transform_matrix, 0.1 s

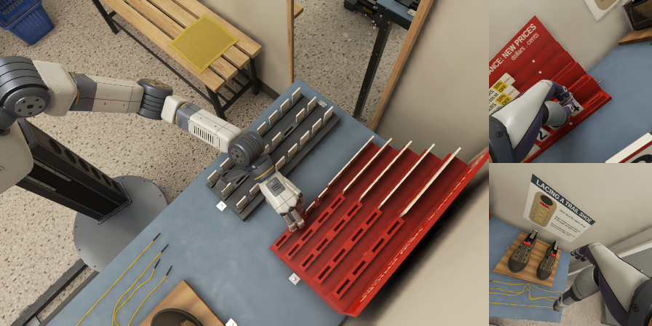R 498 6 506, 0 0 -100, 100 0 0, 96, tips 15 -12 123, 21 106 124, 4 106 125, -13 107 122, -28 104 102. L 540 551 48, 45 4 -89, -89 -3 -45, 0, tips 20 -60 114, 23 -73 127, 4 -69 128, -9 -33 67, -20 -33 62. Base. Camera 713 439 990, -37 10 -92, 55 82 -13
right matrix: 0.000 1.000 -0.001 0.498 1.000 0.000 0.001 0.006 0.001 -0.001 -1.000 0.506; gripper: 0.096; thumb: 0.015 -0.012 0.123; index: 0.021 0.106 0.124; middle: 0.004 0.106 0.125; ring: -0.013 0.107 0.122; little: -0.028 0.104 0.102
left matrix: 0.047 -0.892 0.449 0.540 -0.999 -0.034 0.036 0.551 -0.016 -0.451 -0.893 0.048; gripper: 0.000; thumb: 0.020 -0.060 0.114; index: 0.023 -0.073 0.127; middle: 0.004 -0.069 0.128; ring: -0.009 -0.033 0.067; little: -0.020 -0.033 0.062
base: 0.000 0.000 0.000

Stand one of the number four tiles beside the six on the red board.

left matrix: 0.047 -0.892 0.449 0.540 -0.999 -0.034 0.036 0.551 -0.016 -0.450 -0.893 0.048; gripper: 0.008; thumb: 0.018 -0.049 0.120; middle: 0.004 -0.072 0.128; ring: -0.010 -0.033 0.067; little: -0.019 -0.034 0.063
